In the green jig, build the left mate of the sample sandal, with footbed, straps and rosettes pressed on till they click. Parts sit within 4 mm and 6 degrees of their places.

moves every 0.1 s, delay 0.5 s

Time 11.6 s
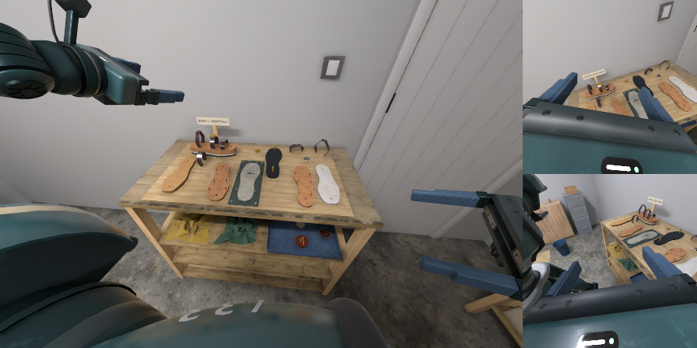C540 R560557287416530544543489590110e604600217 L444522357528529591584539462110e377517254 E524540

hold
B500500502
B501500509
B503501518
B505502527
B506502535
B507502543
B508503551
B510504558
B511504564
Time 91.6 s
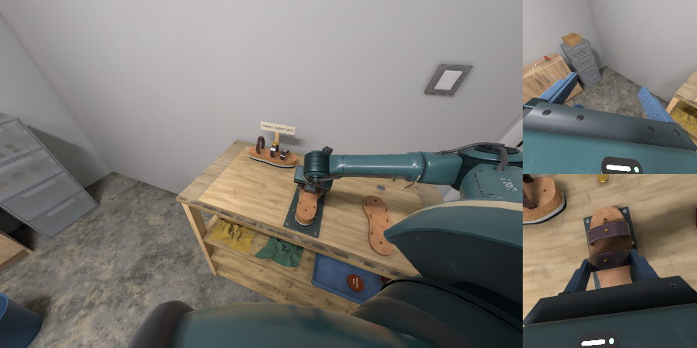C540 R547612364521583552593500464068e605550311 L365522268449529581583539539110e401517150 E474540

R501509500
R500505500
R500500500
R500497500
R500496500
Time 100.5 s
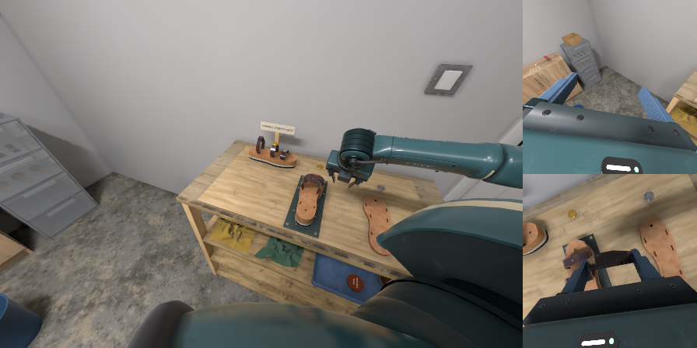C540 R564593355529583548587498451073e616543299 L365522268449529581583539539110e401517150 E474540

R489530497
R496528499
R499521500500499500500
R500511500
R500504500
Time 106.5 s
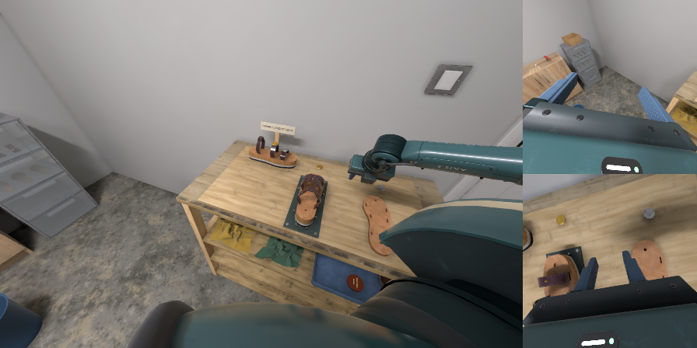C540 R593605366519586548593500463044e624533281 L365522268449529581583539539110e401517150 E474540

R532511512499500500500
R520508508
R510504503
R503501501
hold
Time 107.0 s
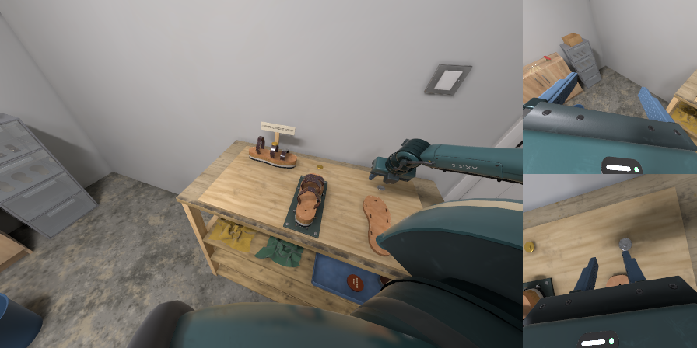C540 R616613374519586547593500463044e624533282 L365522268449529581583539539110e401517150 E474540

hold
R498507501
R497514502499500500500
R498519502
R499518502
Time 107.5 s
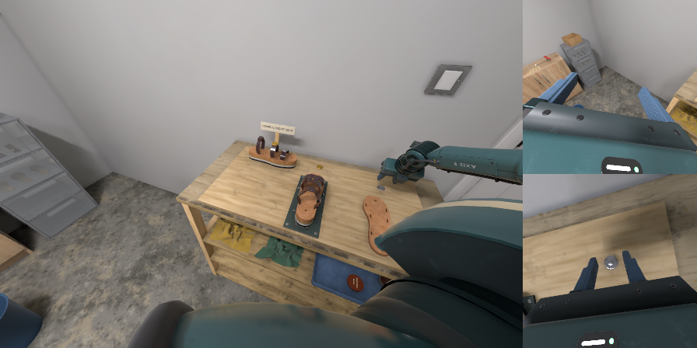C540 R626617378518587546593499464044e623535285 L365522268449529581583539539110e401517150 E474540

R500514500
R500510500
R500506500
hold
hold
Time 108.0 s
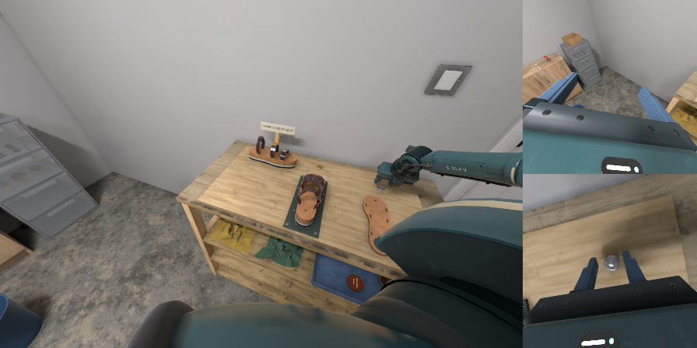C540 R625623378518587545593499464044e622537288 L365522268449529581583539539110e401517150 E474540

R500499500500500500460
R500499500500500500460
R500500500500500500460
R500500500
hold
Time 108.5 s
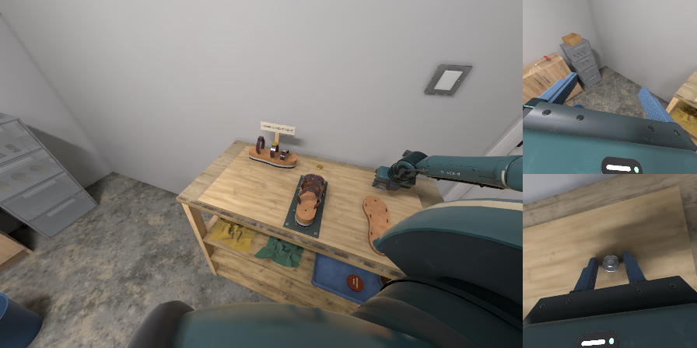C540 R625627378518587545593499464044e621539290 L365522268449529581583539539110e401517150 E474540

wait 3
R495490500
R488480500500499500500
R472478499500497500500
R456482498499496500500
R448483497499495500500
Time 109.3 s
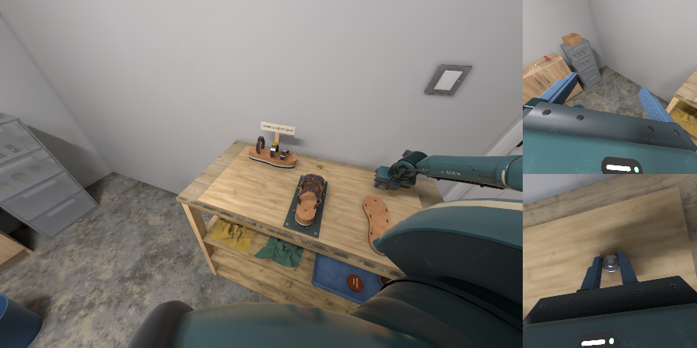C540 R625626378518587545593499464029e621539290 L365522268449529581583539539110e401517150 E474540

R445484498500494500500
R444484498500494500500
R444484498500494500500
R444484498500494500500
R444484498500494501500
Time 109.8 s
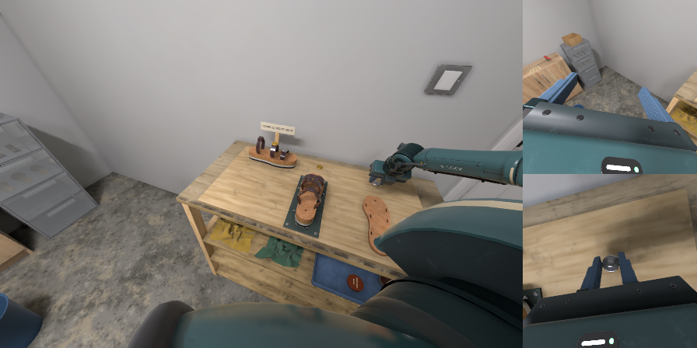C540 R611617378517588545595499468029e622537288 L365522268449529581583539539110e401517150 E474540

R445485498499494501500
R445485498499494500500
R447485498500495500500
R452488498500495500500e483508524
R466498499e486506518
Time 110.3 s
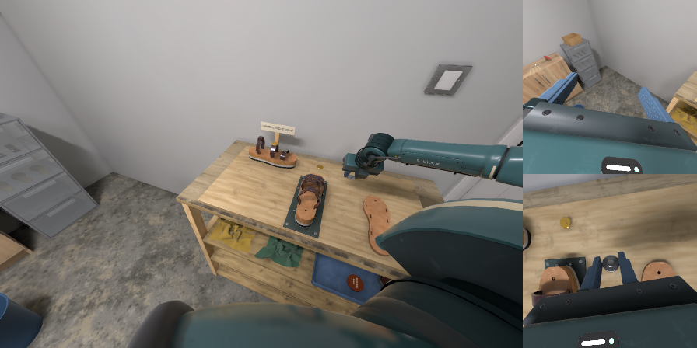C540 R585609377513587547597498477029e620539292 L365522268449529581583539539110e401517150 E474540

R480506500500498500500
R493509499
hold
hold
hold
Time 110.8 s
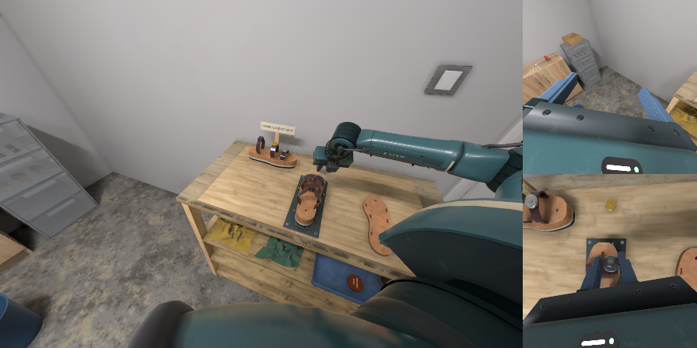C540 R555601376507587548599499488029e611546305 L365522268449529581583539539110e401517150 E474540

hold
R501503499501500500500
R502505498
R501507499501500501500
R500507500
R500504500500500500500
